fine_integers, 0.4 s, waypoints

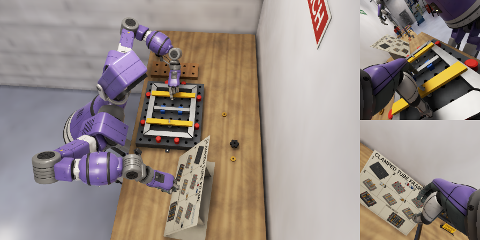R 350 -379 326, 0 0 -100, 100 0 0, 40, tips 15 19 124, 24 75 126, 7 75 126, -10 41 66. L 298 301 100, 3 -7 -100, -1 100 -7, 71, tips 15 12 123, 15 -105 124, 6 -43 75, -10 -41 66. Base. Camera 486 -875 1529, -7 56 -82, 100 9 -2
34978,-37944,32639,-22200,-22172,35,4028,1472,1937,12422,2419,7470,12561,656,7460,12553,-984,4066,6551,29845,30149,9995,-138,31113,-1041,7102,1472,1173,12276,1470,-10526,12378,598,-4333,7463,-980,-4057,6634,0,0,0

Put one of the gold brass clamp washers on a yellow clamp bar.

34976,-37934,32623,-22201,-22181,-79,4080,1459,1947,12421,2417,7472,12559,653,7480,12549,-988,4098,6530,31385,29860,10142,-147,31241,-1042,5216,1472,-389,12292,1472,-9369,12496,567,-4382,7389,-979,-4057,6645,78,98,2
